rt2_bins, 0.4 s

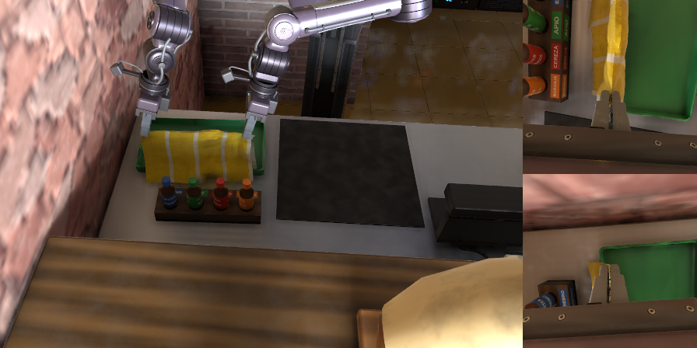R 661 -330 118, 23 -20 -95, -94 -29 -17, 2. L 587 -89 120, 23 -20 -95, -94 -29 -17, 2. Base. Camera 1443 202 991, -64 -19 -75, -31 95 3

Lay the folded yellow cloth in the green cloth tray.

0 89 115 92 123 147 128 255 90 115 92 123 146 128 255 128 128 128
